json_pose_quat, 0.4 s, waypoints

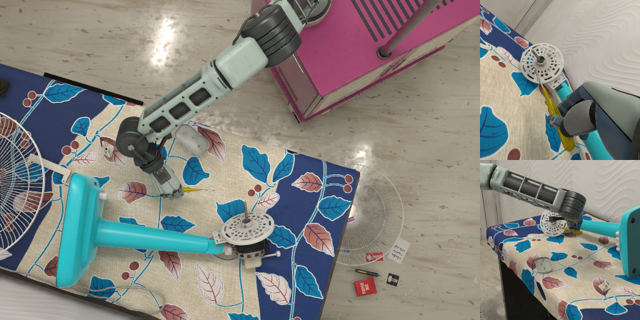R 928 327 113, 5 26 -96, -16 96 25, 5, tips 20 37 103, 14 59 108, 3 51 106, -11 44 101, -15 28 70. Camera 784 448 1352, -4 -9 -100, -88 47 0
{"arm": {"position": [0.928, 0.327, 0.113], "rotation": [0.037, -0.074, 0.988, 0.127], "gripper": 0.005, "thumb": [0.020, 0.037, 0.103], "index": [0.014, 0.059, 0.108], "middle": [0.003, 0.051, 0.106], "ring": [-0.011, 0.044, 0.101], "little": [-0.015, 0.028, 0.070]}}

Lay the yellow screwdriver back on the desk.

{"arm": {"position": [0.958, 0.359, 0.059], "rotation": [0.010, -0.108, 0.985, 0.137], "gripper": 0.000, "thumb": [0.016, 0.060, 0.090], "index": [0.016, 0.046, 0.106], "middle": [0.004, 0.039, 0.100], "ring": [-0.010, 0.043, 0.100]}}
